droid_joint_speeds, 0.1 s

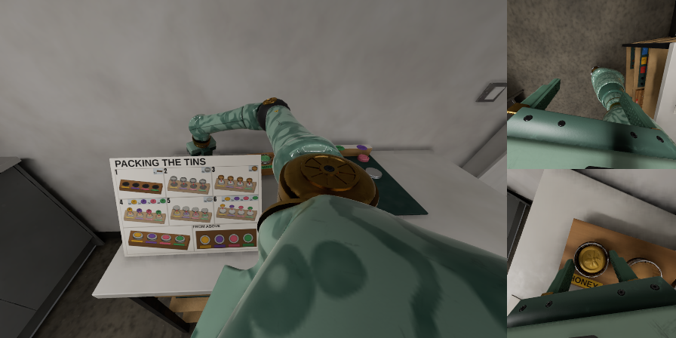R joints 94 70 -107 70 102 -64 53, 526 -593 75, 30 -17 -94, -51 -86 -1, 64. L joints 163 59 -137 119 158 -109 81, 360 309 329, 0 0 -100, 0 -100 0, 110. Torso joints 369. Base. Head -70 39. Camera 85 -81 536, 27 -73 -63, -94 -34 0

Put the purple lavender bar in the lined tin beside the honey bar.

[0.23, 0.38, 0.12, 0.30, 0.16, -0.40, -0.04, 0.42, 0.01, 0.00, 0.00, 0.01, 0.00, 0.00, 0.01, 0.00, 0.000, 0.000, 0.000, 0.00, 0.00, 0.00]
